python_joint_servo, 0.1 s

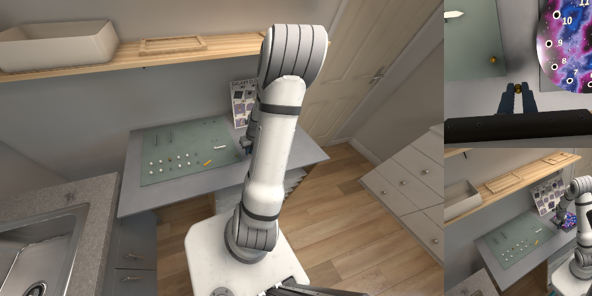R joints 29 22 129 1 29 -25, 408 -196 76, 1 0 -100, -8 -100 0, 12. Torso joints 578. Base. Head -21 50. Camera -4 122 705, 60 -23 -76, -36 -93 0
arm.servo_j([0.515, 0.385, 2.251, 0.009, 0.499, -0.439])
arm.gripper.move(0.012)
torso.move(0.578)
base.move(0.000, 0.000, 0.000)
head.move(-0.372, 0.869)

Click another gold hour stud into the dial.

arm.servo_j([0.643, 0.427, 2.191, -0.005, 0.515, -0.554])
arm.gripper.move(0.000)
